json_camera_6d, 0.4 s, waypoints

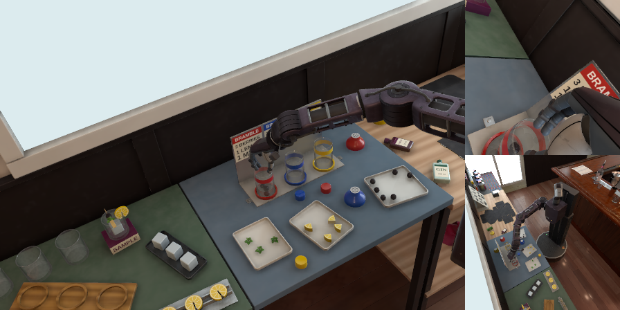R 88 37 1277, 15 75 65, -81 -29 52, 26, tips 12 20 105, 20 59 105, 5 58 105, -9 34 55, -18 33 49. Base. Camera 966, -14 -75 -64
{"arm": {"position": [0.088, 0.037, 1.277], "rotation": [-0.571, 0.598, -0.562, -0.807, -0.285, 0.517], "gripper": 0.026, "thumb": [0.012, 0.020, 0.105], "index": [0.020, 0.059, 0.105], "middle": [0.005, 0.058, 0.105], "ring": [-0.009, 0.034, 0.055], "little": [-0.018, 0.033, 0.049]}, "base": [0.000, 0.000, 0.000]}

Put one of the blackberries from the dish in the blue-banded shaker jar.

{"arm": {"position": [0.122, 0.012, 1.244], "rotation": [-0.533, 0.610, -0.586, -0.833, -0.257, 0.490], "gripper": 0.026, "thumb": [0.012, 0.020, 0.105], "index": [0.020, 0.059, 0.105], "middle": [0.005, 0.059, 0.105], "ring": [-0.009, 0.034, 0.055], "little": [-0.018, 0.033, 0.050]}, "base": [0.000, 0.000, 0.000]}
